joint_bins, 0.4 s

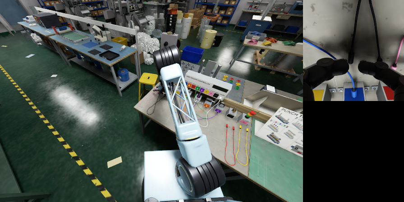R joints -16 53 -19 92 17 26 -56, 838 17 54, 20 -10 -98, 67 74 5, 14, tips 0 -20 158, 30 125 157, 0 18 160, -30 125 157. Torso joints 543. Base. Camera 18 200 901, 65 -3 -76, -5 -100 0

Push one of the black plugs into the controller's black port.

129 141 129 124 135 120 124 24 128 128 128 128 128 128 128 128 128 128 128 128 129 128 128 128
